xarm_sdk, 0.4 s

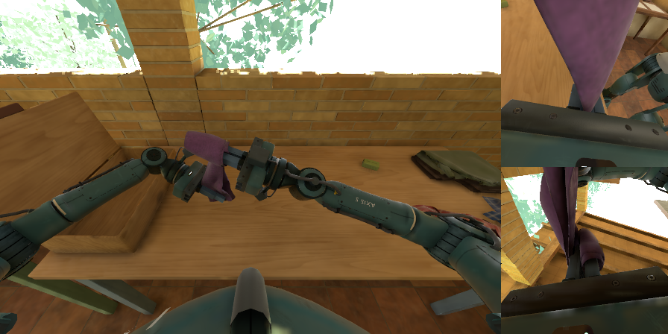R 408 80 393, 25 94 25, -91 31 -27, 4. L 432 84 215, -23 -87 -44, -97 26 0, 6. Base. Head 0 40. Camera 114 0 591, 77 0 -64, 0 -100 0
right.set_servo_cartesian([407.8, 79.7, 392.7, -47.5, 68.5, 25.5])
right.set_gripper_position(33)
left.set_servo_cartesian([432.0, 83.6, 214.8, 179.9, -63.9, -104.9])
left.set_gripper_position(47)
base.move(0.0, 0.0, 0.0)
head.move(0.1, 39.9)

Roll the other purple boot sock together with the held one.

right.set_servo_cartesian([407.9, 79.8, 392.6, -70.4, 42.3, -1.5])
right.set_gripper_position(2)
left.set_servo_cartesian([431.1, 80.9, 230.9, 179.9, -63.9, -104.9])
left.set_gripper_position(57)
base.move(-0.1, 0.1, 0.0)
